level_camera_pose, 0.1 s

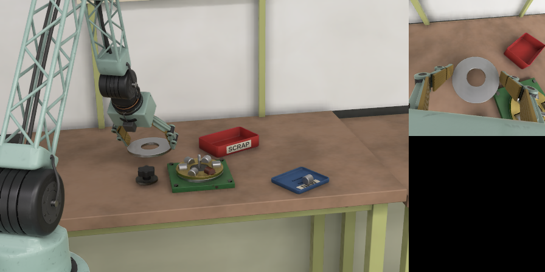R -198 800 2036, 18 77 61, 97 -1 -26, 144. Base. Camera 871, -1 36 93, 100 3 0
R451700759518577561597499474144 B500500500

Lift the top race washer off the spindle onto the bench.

R445706763514578561598500478134
